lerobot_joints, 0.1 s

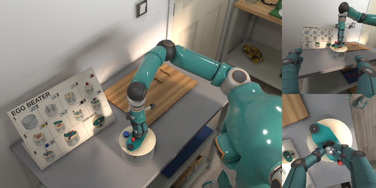R joints 110 60 -74 99 -77 93 130, 488 -147 163, 0 0 -100, -40 92 0, 17, tips 0 -17 145, 12 18 147, -12 16 146. L joints 24 41 18 117 -69 66 -135, 453 196 198, 36 -93 -7, -93 -37 0, 126, tips 0 75 145, 12 -74 147, -12 -74 147. Torso joints 448. Base. Camera 574 609 1170, -9 -69 -72, -99 14 0
{"right_j1.pos": 109.7, "right_j2.pos": 60.5, "right_j3.pos": -74.4, "right_j4.pos": 98.8, "right_j5.pos": -76.7, "right_j6.pos": 92.7, "right_j7.pos": 129.6, "right_grip.pos": 14, "right_thumb_x.pos": 0.0, "right_thumb_y.pos": -17.1, "right_thumb_z.pos": 144.8, "right_index_x.pos": 11.5, "right_index_y.pos": 17.8, "right_index_z.pos": 146.6, "right_middle_x.pos": -11.5, "right_middle_y.pos": 16.4, "right_middle_z.pos": 146.1, "left_j1.pos": 24.4, "left_j2.pos": 41.0, "left_j3.pos": 17.8, "left_j4.pos": 117.0, "left_j5.pos": -69.2, "left_j6.pos": 66.1, "left_j7.pos": -134.9, "left_grip.pos": 100, "left_thumb_x.pos": 0.0, "left_thumb_y.pos": 75.1, "left_thumb_z.pos": 145.4, "left_index_x.pos": 11.5, "left_index_y.pos": -74.1, "left_index_z.pos": 146.5, "left_middle_x.pos": -11.5, "left_middle_y.pos": -74.1, "left_middle_z.pos": 146.5, "t1.pos": 447.9, "forward.pos": 0.0, "left.pos": 0.0, "turn_left.pos": 0.0}

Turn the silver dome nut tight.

{"right_j1.pos": 110.6, "right_j2.pos": 60.8, "right_j3.pos": -75.8, "right_j4.pos": 98.8, "right_j5.pos": -75.6, "right_j6.pos": 92.1, "right_j7.pos": 155.3, "right_grip.pos": 2, "right_thumb_x.pos": 0.0, "right_thumb_y.pos": -7.2, "right_thumb_z.pos": 140.9, "right_index_x.pos": 11.5, "right_index_y.pos": 9.0, "right_index_z.pos": 143.8, "right_middle_x.pos": -11.5, "right_middle_y.pos": 9.5, "right_middle_z.pos": 144.0, "left_j1.pos": 24.5, "left_j2.pos": 41.1, "left_j3.pos": 17.8, "left_j4.pos": 117.1, "left_j5.pos": -69.2, "left_j6.pos": 66.1, "left_j7.pos": -134.9, "left_grip.pos": 100, "left_thumb_x.pos": 0.0, "left_thumb_y.pos": 75.2, "left_thumb_z.pos": 145.4, "left_index_x.pos": 11.5, "left_index_y.pos": -74.1, "left_index_z.pos": 146.5, "left_middle_x.pos": -11.5, "left_middle_y.pos": -74.1, "left_middle_z.pos": 146.5, "t1.pos": 448.0, "forward.pos": 0.0, "left.pos": 0.0, "turn_left.pos": 0.0}
